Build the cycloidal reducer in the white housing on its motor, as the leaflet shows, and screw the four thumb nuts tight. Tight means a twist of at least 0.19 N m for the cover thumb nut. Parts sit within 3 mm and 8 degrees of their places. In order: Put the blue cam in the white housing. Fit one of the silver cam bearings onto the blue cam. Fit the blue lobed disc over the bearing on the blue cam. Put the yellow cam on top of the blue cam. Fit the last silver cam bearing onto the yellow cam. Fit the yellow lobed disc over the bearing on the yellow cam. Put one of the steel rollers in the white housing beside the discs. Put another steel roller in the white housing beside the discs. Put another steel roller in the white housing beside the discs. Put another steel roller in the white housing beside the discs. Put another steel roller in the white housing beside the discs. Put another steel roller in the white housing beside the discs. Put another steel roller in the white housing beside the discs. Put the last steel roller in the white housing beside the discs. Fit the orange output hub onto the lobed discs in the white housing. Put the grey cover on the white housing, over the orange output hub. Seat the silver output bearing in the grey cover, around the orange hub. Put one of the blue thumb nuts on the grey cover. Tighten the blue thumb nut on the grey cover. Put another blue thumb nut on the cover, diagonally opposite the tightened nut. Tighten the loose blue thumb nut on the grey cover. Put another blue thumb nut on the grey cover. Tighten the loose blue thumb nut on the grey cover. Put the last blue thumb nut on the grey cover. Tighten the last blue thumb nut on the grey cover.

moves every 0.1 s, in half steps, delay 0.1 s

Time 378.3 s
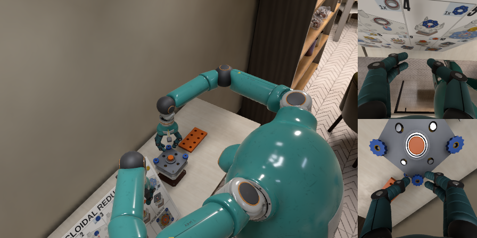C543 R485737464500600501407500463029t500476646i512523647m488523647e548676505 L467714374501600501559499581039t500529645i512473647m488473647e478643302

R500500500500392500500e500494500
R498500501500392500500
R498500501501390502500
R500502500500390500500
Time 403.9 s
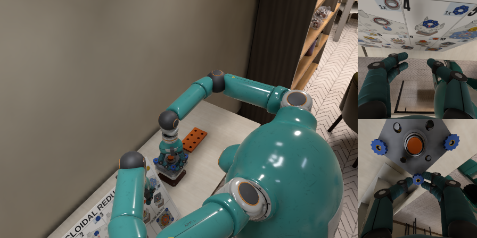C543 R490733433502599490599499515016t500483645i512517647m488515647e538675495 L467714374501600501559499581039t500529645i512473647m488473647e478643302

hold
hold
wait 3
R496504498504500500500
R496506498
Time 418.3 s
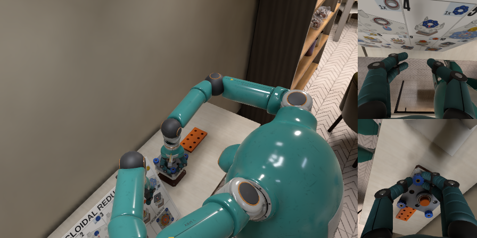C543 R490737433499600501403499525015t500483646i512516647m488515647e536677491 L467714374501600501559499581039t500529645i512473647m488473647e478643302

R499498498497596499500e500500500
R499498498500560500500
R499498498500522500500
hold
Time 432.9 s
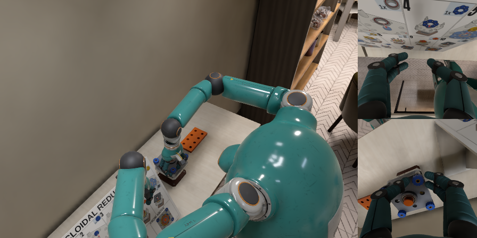C543 R490737433499600501430500428030t500476646i512523647m488524647e536675491 L467714374501600501559499581039t500529645i512473647m488473647e478643302

R500502500500390500500
R500500500501390502500e500494500
R500500500501390502500
R500498500500390500500
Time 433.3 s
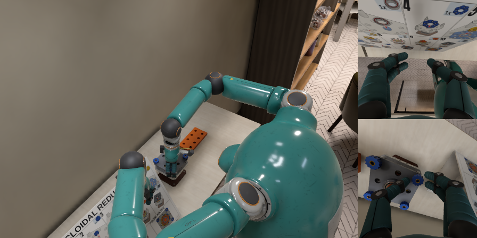C543 R490737433499600501495501400030t500476646i512523647m488523646e536675491 L467714374501600501559499581039t500529645i512473647m488473647e478643302

R500500500500392500500
R499500498500392500500e500494500
R499500498500390500500
R499500498500390500500
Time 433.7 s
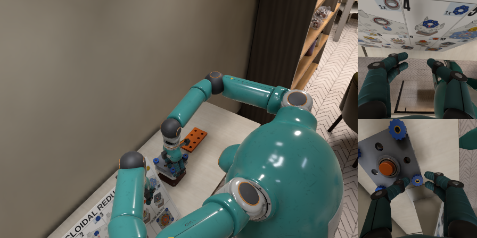C543 R490737433499600501577501436030t500476646i512523647m488523646e536674491 L467714374501600501559499581039t500529645i512473647m488473647e478643302

R500500500498390501500
R500500500499392503500e501494502
R500500500501392502500
R500498500501390502500
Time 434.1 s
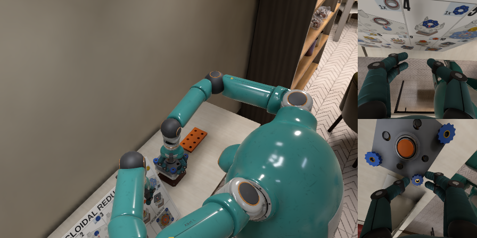C543 R490737433499600501599501512030t500476646i512523647m488523646e536673491 L467714374501600501559499581039t500529645i512473647m488473647e478643302

R500500500500390500500
R500500500500398500500
R500500500500436500500e497494499
hold
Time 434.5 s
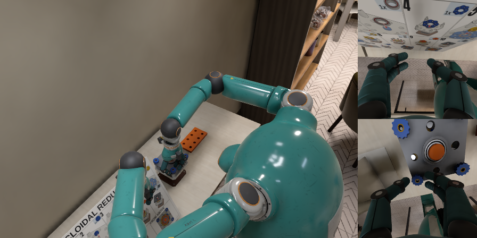C543 R490737433499600501569500572030t500476646i512523647m488523646e536673491 L467714374501600501559499581039t500529645i512473647m488473647e478643302

R500500500
hold
Rt500505500i500495500m500497501
Rt500506500i500494500m500496501
R499502498500502500500t500506500m500495500
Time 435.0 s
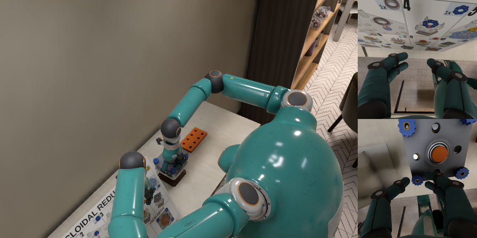C543 R490737433499600501568500573027t500478646i512521647m488522647e536673491 L467714374501600501559499581039t500529645i512473647m488473647e478644302

R499502498500504500500t500506500i500494500m500494500
R500500500500506500500t500500499i500494500m500494500
R503500501500510500500i500499500m500494500
R503500501500518500500i500500499m500497499
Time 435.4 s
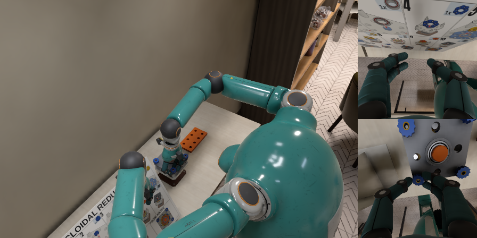C543 R490737432499600501571500571018t500481646i512516648m488517647e536673491 L467714374501600501559499581039t500529645i512473647m488473647e478644302

R500500500500542500500t500516495i500490496m500491497
R497500499500568500500t500529487i500480491m500483492
R498500501500588500500t500530486i500478491m500481491
R501500502500600500500t500525488i500480492m500483492
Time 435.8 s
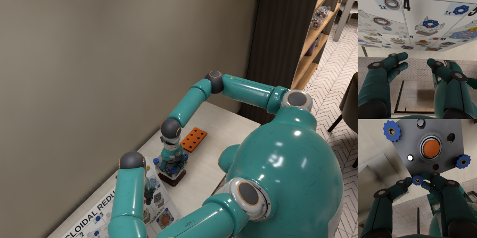C543 R490737432499600501592501539014t500483645i512515646m488515647e536674491 L467714374501600501559499581039t500529645i512473647m488473647e478644302

R503500501499604498500m500483492e500498500
R503498501499604498500t500528486i500478490m500480491
R503498501499604498500t500531483i500476488m500478489
R503498501500606500500t500533481i500473487m500476488
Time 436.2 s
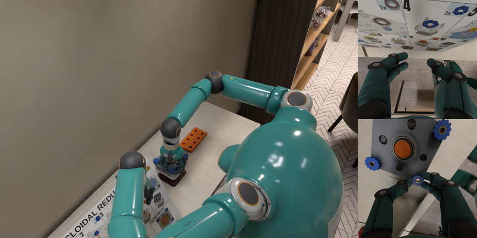C543 R490737433499600501593501463014t500483645i512515646m488514646e536674491 L467714374501600501559499581039t500529645i512473647m488473647e478644302

R502498499500606500500
R502498499499604498500
R502498499499604498500i500474487e500496500
R502498499499604498500
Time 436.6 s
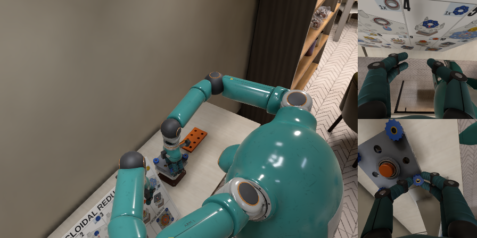C543 R490737433499600501539501408013t500484645i512515646m488514646e536675491 L467714374501600501559499581039t500529645i512473647m488473647e478644302

R503498498500606500500
R503498498500606500500
R501498497499604498500
R501498497499604498500
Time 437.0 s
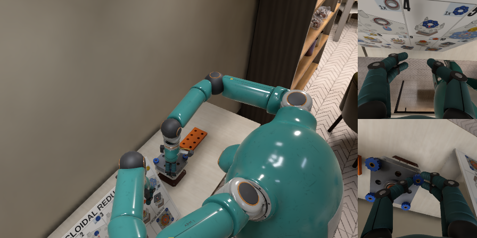C543 R490737433499600501471501404013t500484645i512515646m488514646e536675491 L467714374501600501559499581039t500529645i512473647m488473647e478644302

R501498497500604500500e500498500
R501498497500604500500
R501498497500606500500
R501498497500606500500
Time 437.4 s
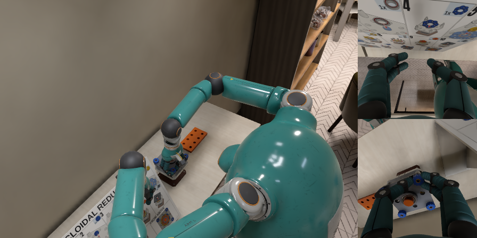C543 R490737433499600501408500462013t500484645i512515646m488514646e536676491 L467714374501600501559499581039t500529645i512473647m488473647e478644302

R499498498500604500500
R499498498499600498500e499498498
R499498498500580500500
R499498498500558500500
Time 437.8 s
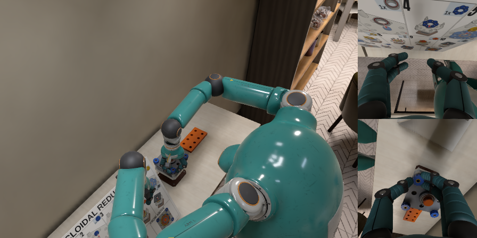C543 R490737433500600501406499535013t500484645i512515646m488514646e536676491 L467714374501600501559499581039t500529645i512473647m488473647e478644302

R499498498500548500500
R497498499500544500500
R498498501500526500500
hold
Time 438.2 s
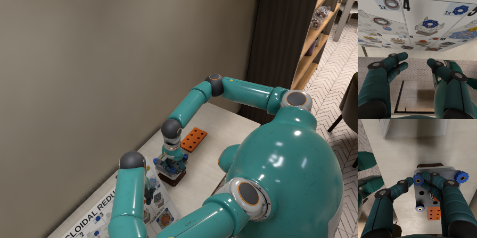C543 R490737432499600501424499565013t500484645i512515646m488514646e536677491 L467714374501600501559499581039t500529645i512473647m488473647e478644302

R498498501500502500500
hold
hold
R498498501500498500500t500525487i500480491m500481491
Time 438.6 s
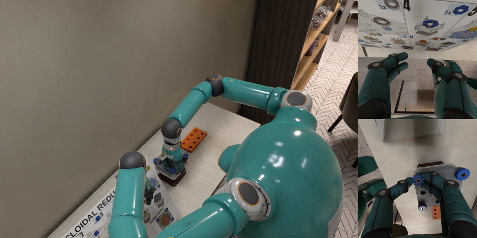C543 R490737432499600501425499566013t500484645i512515646m488514646e536677491 L467714374501600501559499581039t500529645i512473647m488473647e478644302

R498498501500494500500t500509497i500493498m500493498
R498498501500480500500t500499500i500501500m500501500
R500498500500462500500t500498500i500502500m500502500
R500498500500436500500t500498500i500503500m500503500
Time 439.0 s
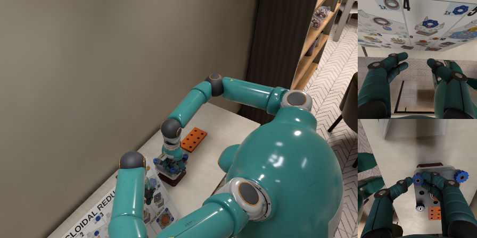C543 R490737433499600501416499554018t500481646i512517647m488516647e536677491 L467714374501600501559499581039t500529645i512473647m488473647e478644302

R500500500500412500500t500497499i500503499m500504499
R500500500500400500500t500495500i500506500m500507500e500492500
R501500502500398500500t500495500i500505500
R499500503501400502500t500498500m500504500
